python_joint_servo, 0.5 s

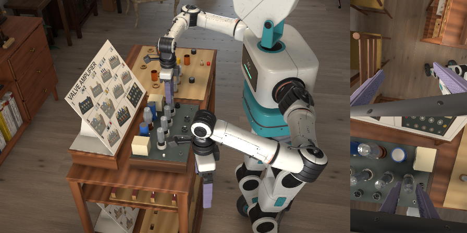R joints 95 38 -88 105 95 -94 85, 440 -147 152, 0 0 -100, -30 -95 0, 38. L joints 120 76 -100 99 -80 108 -156, 400 441 248, 0 0 -100, 0 -100 0, 128. Torso joints 400. Base. Camera 546 1246 1233, -7 -76 -65, -99 12 -4
right.servo_j([1.661, 0.660, -1.535, 1.834, 1.659, -1.639, 1.485])
right.gripper.move(0.038)
left.servo_j([2.097, 1.329, -1.737, 1.725, -1.389, 1.892, -2.725])
left.gripper.move(0.128)
torso.move(0.400)
base.move(0.000, 0.000, 0.000)

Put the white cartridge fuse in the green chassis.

right.servo_j([1.806, 0.745, -1.408, 1.838, 1.828, -1.831, 1.447])
left.servo_j([2.098, 1.328, -1.737, 1.725, -1.388, 1.893, -2.724])
